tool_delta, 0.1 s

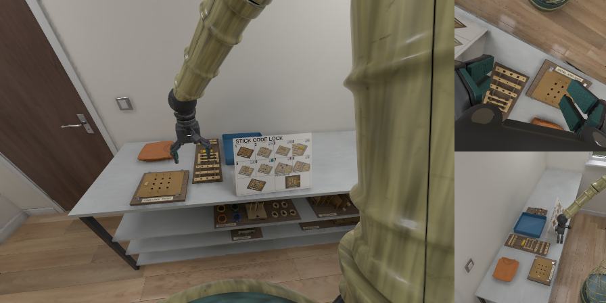R -140 385 482, 0 100 0, -96 0 -27, 112. Base. Camera 1501, 0 59 80, 100 0 0

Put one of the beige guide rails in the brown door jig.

R499500501500500500500 B554499484
